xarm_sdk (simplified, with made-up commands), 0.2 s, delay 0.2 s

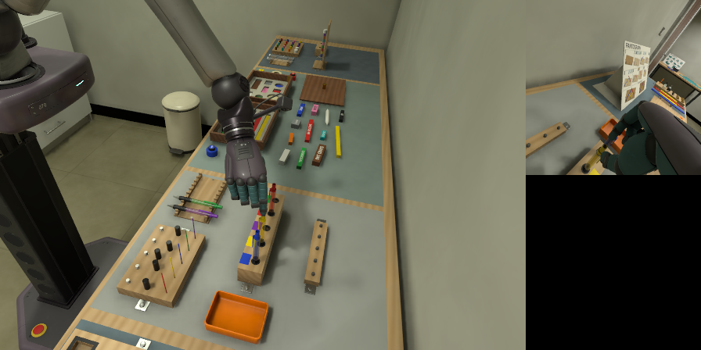R 655 -71 165, 24 -11 -96, 36 -91 19, 8, tips 16 30 125, 15 64 126, 6 44 74, -10 40 66, -22 39 60. Base. Camera 752 -544 649, -16 75 -64, 97 25 5
arm.set_servo_cartesian([654.6, -70.8, 165.0, 168.6, -10.5, 23.5])
arm.set_gripper_position(75)
arm.move_thumb(15.5, 30.2, 124.7)
arm.move_index(15.4, 63.6, 125.8)
arm.move_middle(6.2, 43.6, 74.2)
arm.move_ring(-10.0, 40.0, 65.8)
arm.move_little(-21.6, 39.0, 59.7)
base.move(0.0, 0.0, 0.0)

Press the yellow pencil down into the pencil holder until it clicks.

arm.set_servo_cartesian([652.1, -57.2, 143.5, 168.6, -10.5, 23.5])
arm.move_thumb(15.5, 30.3, 124.7)
arm.move_index(15.7, 63.4, 125.7)
arm.move_middle(6.1, 43.7, 74.3)
arm.move_ring(-10.0, 39.9, 65.8)
arm.move_little(-21.3, 39.0, 59.8)
base.move(0.0, -0.1, 0.0)
